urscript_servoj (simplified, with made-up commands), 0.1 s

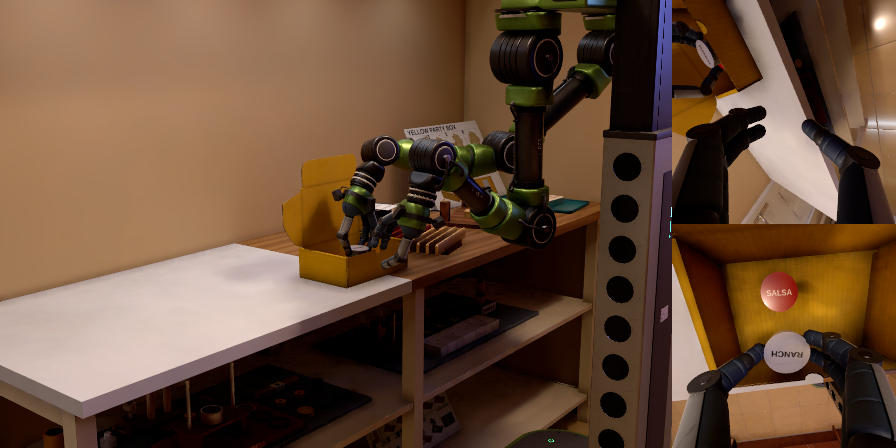R joints -60 45 55 13 -65 147, 426 390 77, 11 -6 -99, -3 -100 6, 41, tips 0 -28 145, 12 29 146, -12 32 147. L joints 76 -9 137 -1 -109 -99, 246 521 117, 64 0 -76, -66 50 -56, 39, tips 0 29 146, 12 -28 146, -12 -28 147. Torso joints 579. Base. Camera -825 1950 563, 63 -75 -21, -77 -64 -1
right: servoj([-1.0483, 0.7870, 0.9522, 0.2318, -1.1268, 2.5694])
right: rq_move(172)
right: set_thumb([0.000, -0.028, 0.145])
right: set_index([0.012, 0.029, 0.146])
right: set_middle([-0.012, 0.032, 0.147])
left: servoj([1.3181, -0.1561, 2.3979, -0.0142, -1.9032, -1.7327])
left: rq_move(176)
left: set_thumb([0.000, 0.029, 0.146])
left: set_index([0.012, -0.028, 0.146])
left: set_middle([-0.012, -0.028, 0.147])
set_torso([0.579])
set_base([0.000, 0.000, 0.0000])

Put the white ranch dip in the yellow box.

right: servoj([-1.0364, 0.8098, 0.8013, 0.2865, -1.0217, 2.5279])
right: rq_move(201)
right: set_thumb([0.000, -0.018, 0.142])
right: set_index([0.012, 0.020, 0.144])
right: set_middle([-0.012, 0.024, 0.145])
